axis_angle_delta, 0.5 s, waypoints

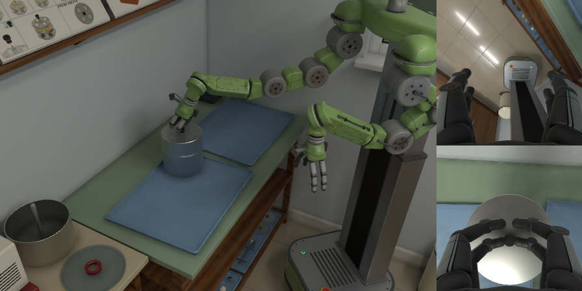R 745 -317 210, 31 -26 -91, -64 -77 0, 9, tips 18 -12 130, 18 12 131, -18 15 133, -18 -15 133. L 355 159 228, 0 0 -100, 0 -100 0, 126, tips 18 74 147, 18 -74 147, -18 -74 147, -18 74 147. Base. Camera 1008 1234 1177, -23 -80 -56, -96 27 1

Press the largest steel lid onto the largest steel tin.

right position: 0.1 0.0 0.4; rotation: -0.58 -0.81 -0.04 0.1; gripper: 0.8; thumb: 0.0 0.0 0.0; index: 0.0 0.0 -0.1; middle: 0.0 -2.8 -2.2; ring: 0.0 2.8 -2.3
left position: 0.1 0.0 0.0
base: 0.0 0.0 0.0
